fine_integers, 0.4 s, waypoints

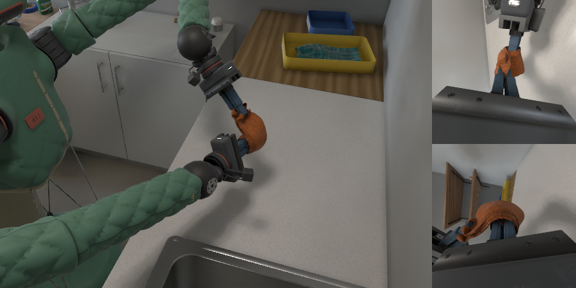R 794 -113 161, 52 84 -11, 31 -31 -90, 4. L 762 -81 229, 62 -39 -68, -57 36 -73, 5. Base. Camera 792 -896 840, -8 74 -66, 99 12 2
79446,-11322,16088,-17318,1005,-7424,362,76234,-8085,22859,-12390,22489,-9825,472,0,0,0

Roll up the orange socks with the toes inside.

79511,-11328,16087,-17319,1017,-7411,5,75076,-7429,19014,-11358,20476,-12076,360,9,3,10
